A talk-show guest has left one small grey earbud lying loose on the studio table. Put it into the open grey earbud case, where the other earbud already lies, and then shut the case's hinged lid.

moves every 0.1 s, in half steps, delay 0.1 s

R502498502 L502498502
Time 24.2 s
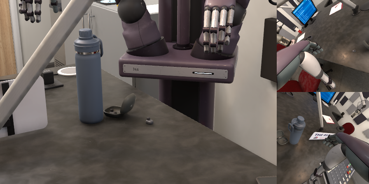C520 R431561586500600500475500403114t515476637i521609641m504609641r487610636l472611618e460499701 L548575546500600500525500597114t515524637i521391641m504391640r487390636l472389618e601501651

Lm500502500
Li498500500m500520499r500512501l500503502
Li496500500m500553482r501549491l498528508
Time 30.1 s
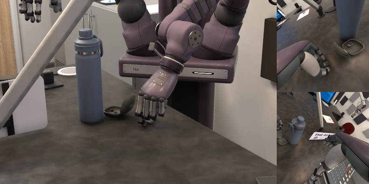C520 R431561586500600500475500403114t515476637i521609641m504609641r487610636l472611618e460499701 L506627539491598517562492578015t515481640i515436640m507465580r491468570l478468563e580530613

Li499498501
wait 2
Lt500494500i500505500
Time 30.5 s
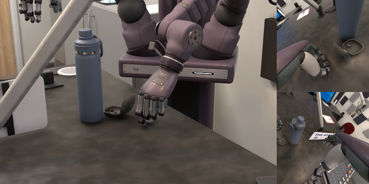C520 R431561586500600500475500403114t515476637i521609641m504609641r487610636l472611618e460499701 L506627539491598518562491578015t515481640i515435641m507465580r491468570l478468563e580530614

Li500506500
L502500502t500494500i500506500
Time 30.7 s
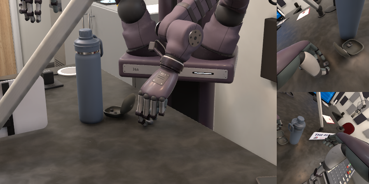C520 R431561586500600500475500403114t515476637i521609641m504609641r487610636l472611618e460499701 L506627539491598518562491578009t515476640i515439641m507465580r491468570l478468563e580530614

Lt500495500i500506500
Lt500495500i500506500
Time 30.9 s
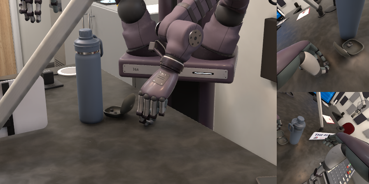C520 R431561586500600500475500403114t515476637i521609641m504609641r487610636l472611618e460499701 L506627539492598518562491578005t515474640i515442641m507465580r491468570l478468563e580530614

Lt500495500i500506500
Lt500499499i500503499
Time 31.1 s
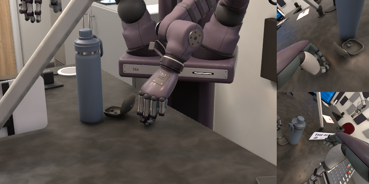C520 R431561586500600500475500403114t515476637i521609641m504609641r487610636l472611618e460499701 L506627539492598518562491578003t515472640i515443641m507465580r491468570l478468563e580530614

Lt500495498i501506497m500500499r500500499l500500499
Lt501491497i502510495m500500496r500500496l500500497
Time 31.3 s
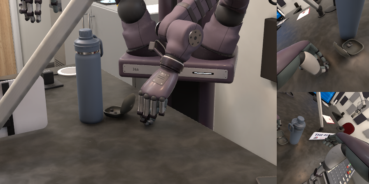C520 R431561586500600500475500403114t515476637i521609641m504609641r487610636l472611618e460499701 L506627539492598518562491578003t515473640i515444641m507465580r491468570l478468563e580530614

L502498502t501489497i502511496
L502482504i501510496m500500496r500500496l500500497
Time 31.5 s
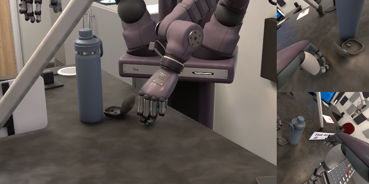C520 R431561586500600500475500403114t515476637i521609641m504609641r487610636l472611618e460499701 L506627539492598518562491578001t515472639i516445640m507465577r491468567l478468560e580530614

L501456506m500500496r500499496l500499497
L501436512498494500500m500500496l500499497
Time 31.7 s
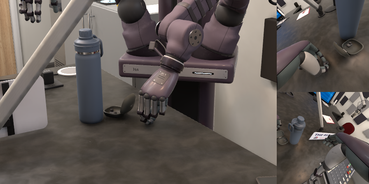C520 R431561586500600500475500403114t515476637i521609641m504609641r487610636l472611618e460499701 L506626539492598518562491578001t515471639i515445640m507465575r491468566l478468559e581530614

L502432522498486500500m500500496r500499497l500499497
L504440528496476500500m500500496r500499497l500499497
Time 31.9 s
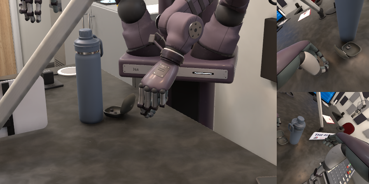C520 R431561586500600500475500403114t515476637i521609641m504609641r487610636l472611618e460499702 L506619541491598517560492580001t515471639i515445640m507465572r491467563l478467557e581525618

L504454526496466500500
L504464526494460499500m500499496r500499497l500499497
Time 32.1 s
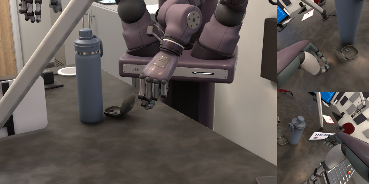C520 R431561586500600500475500403114t515476637i521609641m504609641r487610636l472611618e460499702 L506615542490598515555492583001t515471639i515445640m507465570r491466561l478466555e580522620

L504470528494456497500
L505470533492454497500r500499498l499499498
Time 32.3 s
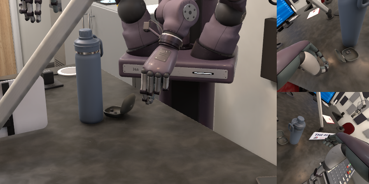C520 R431561586500600500475500403114t515476637i521609641m504609641r487610636l472611618e460499701 L506613544488599513544494589001t515471639i515445640m507464568r491466560l478466554e576517626

L505468537492454497500m500498498r500498498l499499499
L501468536492454499500
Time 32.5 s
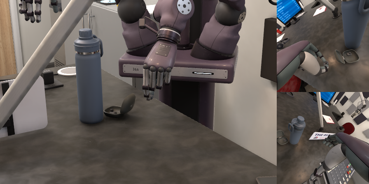C520 R431561586500600500475500403114t515476637i521609641m504609641r487610636l472611618e460499701 L507610548487599508528496596002t515471639i515445640m507463566r491464558l477465552e567510637

L497470534492454499500
L493476532492454499500
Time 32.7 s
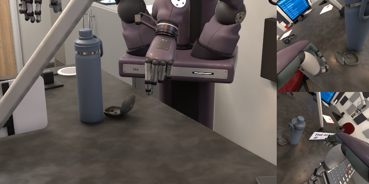C520 R431561586500600500475500403114t515476637i521609641m504609641r487610636l472611618e460499701 L506608550486599505518497598002t515471639i515445640m507462565r491464557l477465552e563508641

L488480527492454497500
L484484525492454497500e424508564
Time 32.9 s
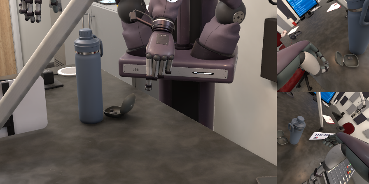C520 R431561586500600500475500403114t515476637i521609641m504609641r487610636l472611618e460499701 L505605553486599500501500600003t515471639i515445640m507462565r491463557l477465552e553506652

L478488522492454497500
L474492522492454497500
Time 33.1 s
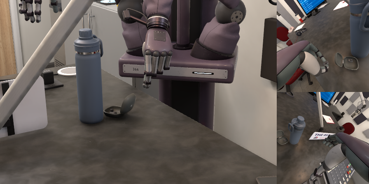C520 R431561586500600500475500403114t515476637i521609641m504609641r487610636l472611618e460499701 L504604554486599497491502600002t515471639i515445640m507462565r491463557l477465552e550507654

L466494521492454499500
L462496519492454499500
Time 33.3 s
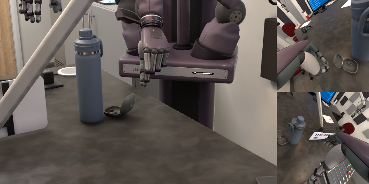C520 R431561586500600500475500403114t515476637i521609641m504609641r487610636l472611618e460499701 L502604555488599493477504597002t515471639i515445640m507462565r491463557l477465552e544508659

L458498517492454497500
L455502514494456497500
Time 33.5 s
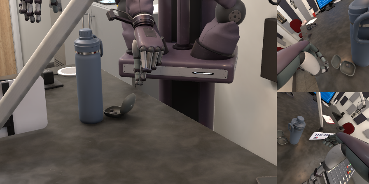C520 R431561586500600500475500403114t515476637i521609641m504609641r487610636l472611618e460499701 L497603557489599488461507592002t515471639i515445640m507462565r491463557l477465552e535512663

L453504514494456497500
L455506512494458499500
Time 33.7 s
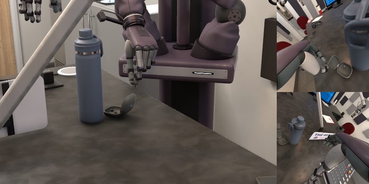C520 R431561586500600500475500403114t515476637i521609641m504609641r487610636l472611618e460499701 L494604557491599486452508588002t515471639i515445640m507462565r491463557l477465552e533514664

L457506510494460499500
L459506509494466499500
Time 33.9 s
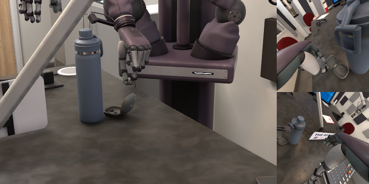C520 R431561586500600500475500403114t515476637i521609641m504609641r487610636l472611618e460499701 L489604558493598483439510579002t515471639i515445640m507462565r491463557l477465552e526521664

L463506505496470500500
L472506504496476500500
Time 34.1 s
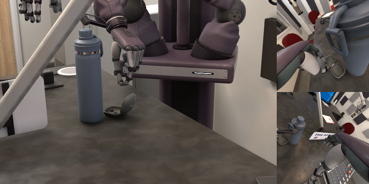C520 R431561586500600500475500403114t515476637i521609641m504609641r487610636l472611618e460499701 L486605559495598480432511572002t515471639i515445640m507462565r491463557l477465552e522525663

L478504502498482500500
L484502505498488500500
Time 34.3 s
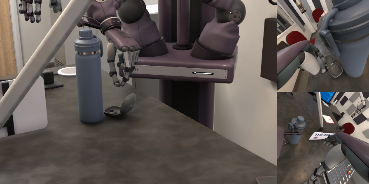C520 R431561586500600500475500403114t515476637i521609641m504609641r487610636l472611618e460499701 L484606559497598479428512568002t515471639i515445640m507462565r491463557l477465552e520528662

L492500501500492500500
hold
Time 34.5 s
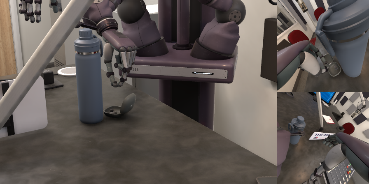C520 R431561586500600500475500403114t515476637i521609641m504609641r487610636l472611618e460499701 L483606559497598479426512566002t515471639i515445640m507462565r491463557l477465552e519529662

L502498500
hold
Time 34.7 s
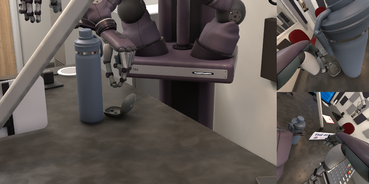C520 R431561586500600500475500403114t515476637i521609641m504609641r487610636l472611618e460499701 L482606559498598479425512565002t515471639i515445640m507462565r491463557l477465552e519530661

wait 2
L502516500
L502534498498500500500
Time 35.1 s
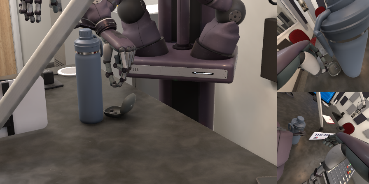C520 R431561586500600500475500403114t515476637i521609641m504609641r487610636l472611618e460499701 L482606559498598479425512565002t515471639i515445640m507462565r491463557l477465552e519530661

L504552498
L504556498
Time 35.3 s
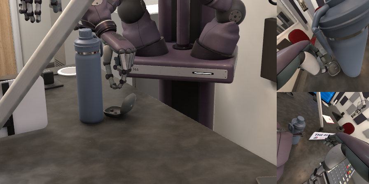C520 R431561586500600500475500403114t515476637i521609641m504609641r487610636l472611618e460499701 L482608559498598479425512565002t515471639i515445640m507462565r491463557l477465552e518531661

L504556498
L506556499
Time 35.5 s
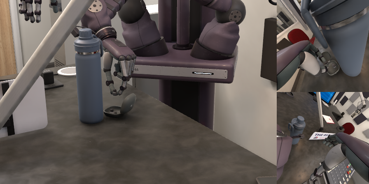C520 R431561586500600500475500403114t515476637i521609641m504609641r487610636l472611618e460499701 L482613558498598479425513565002t515471639i515445640m507462565r491463557l477465552e517533661

L504548498
L504540500
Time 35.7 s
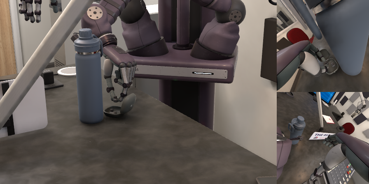C520 R431561586500600500475500403114t515476637i521609641m504609641r487610636l472611618e460499701 L483618558498598479425513565002t515471639i515445640m507462565r491463557l477465552e515535660

L502530500
L502520502
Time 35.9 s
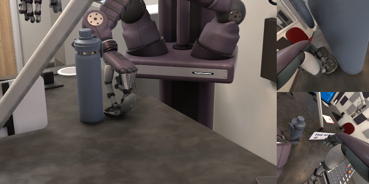C520 R431561586500600500475500403114t515476637i521609641m504609641r487610636l472611618e460499701 L483622558498598479425513565002t515471639i515445640m507462565r491463557l477465552e514537660

L502512502
hold
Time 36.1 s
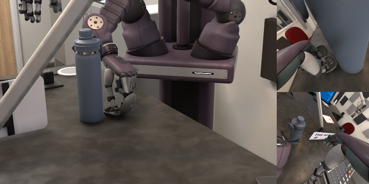C520 R431561586500600500475500403114t515476637i521609641m504609641r487610636l472611618e460499701 L483624558498598479425513565002t515471639i515445640m507462565r491463557l477465552e514538660

hold
hold
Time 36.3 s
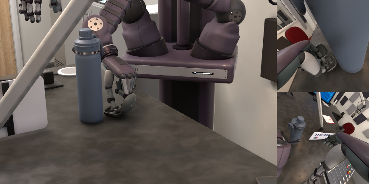C520 R431561586500600500475500403114t515476637i521609641m504609641r487610636l472611618e460499701 L483625558498598479425513565002t515471639i515445640m507462565r491463557l477465552e513539660

Lt500493498i501508497
Lt500498499i501503499
Lt500501500i500499500
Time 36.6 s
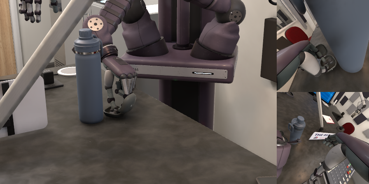C520 R431561586500600500475500403114t515476637i521609641m504609641r487610636l472611618e460499701 L483625558498598479425513565003t515472639i515445640m507462565r491463557l477465552e513539660

Lt500502500i500498500
L502494500
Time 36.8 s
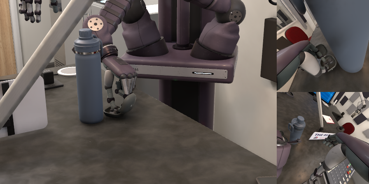C520 R431561586500600500475500403114t515476637i521609641m504609641r487610636l472611618e460499701 L483625558498598479425513565005t515473639i515443641m507462565r491463557l477465552e513539660

L502482500
L502466500500502502500
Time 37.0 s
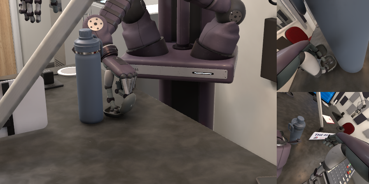C520 R431561586500600500475500403114t515476637i521609641m504609641r487610636l472611618e460499701 L483625558498598479425513565006t515474639i515443640m507462565r491463557l477465552e514538660

L504444502498506504500i500499500m500501502r500501502l500501502
L506430503495512508500m500502508r500502506l501502505
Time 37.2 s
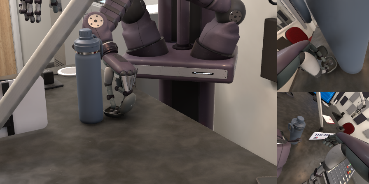C520 R431561586500600500475500403114t515476637i521609641m504609641r487610636l472611618e460499701 L483621558497598478426512566006t515474639i515443640m507462566r491464558l477465552e515536661

L512422499491522511500m500503509r500502506l501502505e535434531
L521426494489528513500m500502509r500502507l500501506
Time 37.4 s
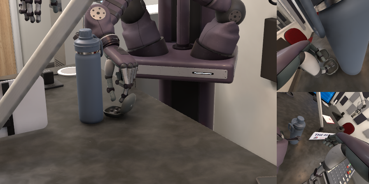C520 R431561586500600500475500403114t515476637i521609641m504609641r487610636l472611618e460499701 L483616558494597477428512568006t515474639i515442640m507464570r491465561l477466556e516533662

L531446485487530513500m500500503r500502506l500501505
L540468479489528513500m500500503r500502506l500501504
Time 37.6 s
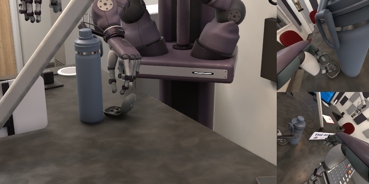C520 R431561586500600500475500403114t515476637i521609641m504609641r487610636l472611618e460499701 L484610557488596475434512574005t515474639i515442640m507465575r491466565l477467559e519527665

L542488478491522511500m499500503
L538494481493518509500l500501501
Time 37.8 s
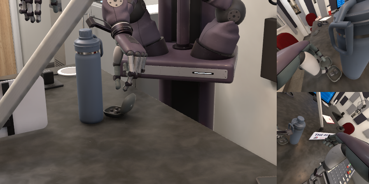C520 R431561586500600500475500403114t515476637i521609641m504609641r487610636l472611618e460499701 L487607555483595473440512579005t515474639i515442640m507465576r491468569l478468561e522523668

L527498488496512506500m500500503
L515498493l500500501
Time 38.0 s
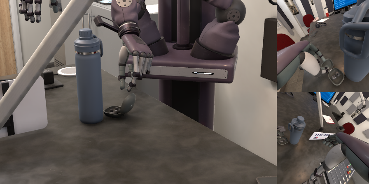C520 R431561586500600500475500403114t515476637i521609641m504609641r487610636l472611618e460499701 L491607553479594472444512582005t515474639i515442641m506466579r491468570l478469562e523521669

L506498499498502502500
hold
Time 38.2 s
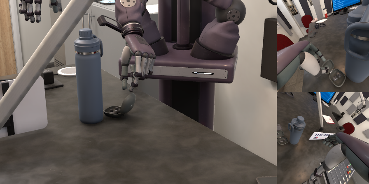C520 R431561586500600500475500403114t515476637i521609641m504609641r487610636l472611618e460499701 L491607552478593472445512583005t515474639i515442641m507465580r491468570l478468563e523521669

hold
hold
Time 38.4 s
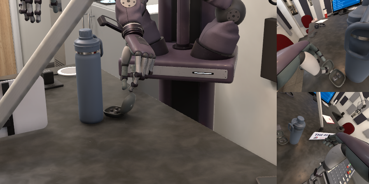C520 R431561586500600500475500403114t515476637i521609641m504609641r487610636l472611618e460499701 L491607552478593471445512583005t515474639i515442641m507465580r491468570l478468563e523521670

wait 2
L512510501t500512500i500489500
L522520500
